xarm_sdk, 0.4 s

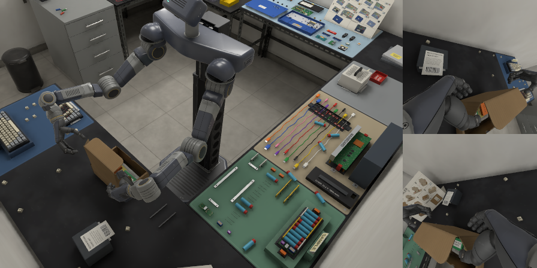R 626 -135 997, -43 80 -41, 83 18 -52, 56, tips 15 12 124, 21 82 125, 4 82 125, -12 82 122, -27 85 109. L 626 140 995, -43 -80 -41, -83 19 52, 54, tips 15 -13 125, 21 -82 125, 4 -82 125, -12 -83 121, -27 -85 109. Base. Camera 937 832 2075, -51 -42 -75, -67 75 3
right.set_servo_cartesian([625.5, -134.7, 997.2, -128.1, -48.5, 58.6])
right.set_gripper_position(493)
right.move_thumb(14.9, 11.5, 124.2)
right.move_index(21.1, 82.4, 125.0)
right.move_middle(4.0, 82.1, 125.5)
right.move_ring(-12.2, 82.3, 121.6)
right.move_little(-27.4, 84.5, 109.4)
left.set_servo_cartesian([625.7, 140.2, 995.5, 128.3, -48.6, -59.0])
left.set_gripper_position(479)
left.move_thumb(15.3, -12.7, 124.8)
left.move_index(20.8, -81.8, 125.5)
left.move_middle(4.3, -81.7, 125.2)
left.move_ring(-12.1, -82.9, 121.4)
left.move_little(-27.2, -84.7, 109.0)
base.move(0.0, 0.0, 0.0)

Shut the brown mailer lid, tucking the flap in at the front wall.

right.set_servo_cartesian([629.1, -138.4, 995.1, -147.0, -47.0, 84.1])
right.set_gripper_position(490)
right.move_thumb(14.8, 11.9, 124.2)
right.move_index(21.2, 82.2, 125.0)
right.move_middle(4.0, 81.9, 125.4)
right.move_ring(-12.2, 82.1, 121.6)
right.move_little(-27.1, 84.7, 108.9)
left.set_servo_cartesian([630.0, 143.6, 993.2, 147.1, -46.8, -84.8])
left.set_gripper_position(484)
left.move_thumb(15.4, -11.5, 124.8)
left.move_index(20.8, -80.8, 125.5)
left.move_middle(4.3, -81.4, 125.2)
left.move_ring(-12.2, -82.7, 121.3)
left.move_little(-27.2, -83.7, 109.0)
base.move(0.0, 0.2, 0.0)
